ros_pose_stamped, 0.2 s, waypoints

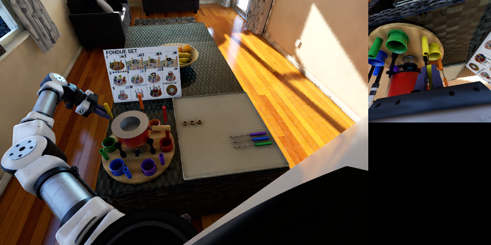R 866 2 880, -24 -55 -80, 93 -37 -3, 12. Base. Camera 237 -39 1434, 57 -33 -76, -50 -87 0
pose: {position: {x: 0.8664, y: 0.0020, z: 0.8801}, orientation: {x: 0.782, y: 0.537, z: -0.269, w: 0.165}}
gripper: {position: 0.0118}
base: {forward: 0.0000, left: 0.0000, turn_left: 0.000}

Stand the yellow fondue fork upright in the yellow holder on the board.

pose: {position: {x: 0.8672, y: 0.0014, z: 0.8791}, orientation: {x: 0.782, y: 0.537, z: -0.268, w: 0.167}}
gripper: {position: 0.0248}
base: {forward: 0.0001, left: -0.0003, turn_left: 0.000}
